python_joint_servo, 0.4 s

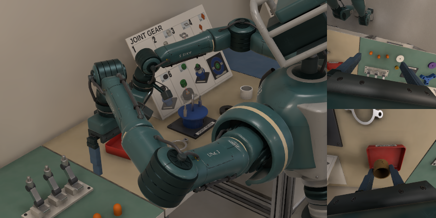R joints 99 1 -101 67 -87 73 -138, 555 63 97, 23 10 -97, -40 92 0, 43. L joints 23 110 1 120 119 -102 29, 291 395 252, 0 0 -100, 0 100 0, 110. Torso joints 361. Base. Camera -476 1090 964, 58 -65 -50, -76 -65 -4
right.servo_j([1.720, 0.023, -1.766, 1.161, -1.526, 1.270, -2.406])
right.gripper.move(0.043)
left.servo_j([0.406, 1.914, 0.016, 2.092, 2.072, -1.773, 0.505])
left.gripper.move(0.110)
torso.move(0.361)
base.move(0.000, 0.000, 0.000)

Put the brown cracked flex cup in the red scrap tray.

right.servo_j([1.662, -0.050, -1.762, 1.044, -1.532, 1.230, -2.588])
right.gripper.move(0.033)
left.servo_j([0.409, 1.913, 0.014, 2.091, 2.072, -1.774, 0.504])
